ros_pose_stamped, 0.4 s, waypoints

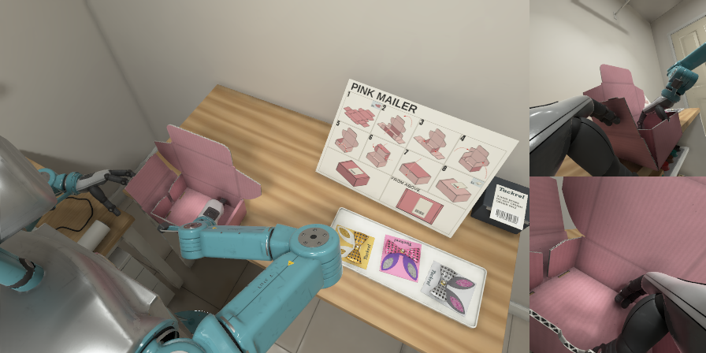R 403 19 19, 3 31 -95, 100 4 5, 73, tips 16 2 124, 21 90 126, 5 90 125. L 331 237 84, 7 -80 -59, -72 37 -58, 96, tips 15 12 123, 21 -95 126, 4 -106 126. Base. Camera 141 -369 873, 46 31 -83, 49 -87 -6
right_pose: {position: {x: 0.4025, y: 0.0189, z: 0.0187}, orientation: {x: -0.681, y: -0.715, z: -0.125, w: 0.096}}
right_gripper: {position: 0.0732}
right_thumb: {thumb_x: 0.0162, thumb_y: 0.0017, thumb_z: 0.1238}
right_index: {index_x: 0.0212, index_y: 0.0902, index_z: 0.1256}
right_middle: {middle_x: 0.0046, middle_y: 0.0897, middle_z: 0.1247}
left_pose: {position: {x: 0.3306, y: 0.2370, z: 0.0837}, orientation: {x: 0.367, y: -0.814, z: 0.425, w: 0.150}}
left_gripper: {position: 0.0960}
left_thumb: {thumb_x: 0.0153, thumb_y: 0.0119, thumb_z: 0.1229}
left_index: {index_x: 0.0212, index_y: -0.0953, index_z: 0.1264}
left_middle: {middle_x: 0.0042, middle_y: -0.1058, middle_z: 0.1257}
base: {forward: 0.0000, left: 0.0000, turn_left: 0.000}

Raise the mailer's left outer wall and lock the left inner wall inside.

right_pose: {position: {x: 0.4011, y: 0.0186, z: 0.0052}, orientation: {x: -0.681, y: -0.716, z: -0.125, w: 0.091}}
right_gripper: {position: 0.0707}
right_thumb: {thumb_x: 0.0151, thumb_y: 0.0045, thumb_z: 0.1243}
right_index: {index_x: 0.0211, index_y: 0.0904, index_z: 0.1255}
right_middle: {middle_x: 0.0044, middle_y: 0.0892, middle_z: 0.1255}
left_pose: {position: {x: 0.3572, y: 0.2336, z: 0.0969}, orientation: {x: 0.247, y: -0.880, z: 0.398, w: 0.080}}
left_thumb: {thumb_x: 0.0152, thumb_y: 0.0117, thumb_z: 0.1230}
left_index: {index_x: 0.0212, index_y: -0.0977, index_z: 0.1256}
left_middle: {middle_x: 0.0042, middle_y: -0.1060, middle_z: 0.1257}
base: {forward: 0.0000, left: -0.0001, turn_left: 0.000}
